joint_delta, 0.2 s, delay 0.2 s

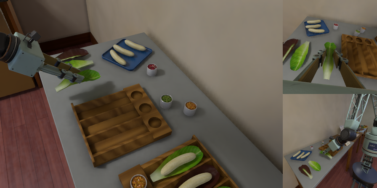R joints 16 51 111 92 -43 153, 728 -433 103, 1 -71 -71, -100 -3 1, 35. Torso joints 232. Base. Camera 40 -344 689, 60 -34 -73, -46 -89 4

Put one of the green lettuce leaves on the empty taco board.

R551439557425623365500 B500500500
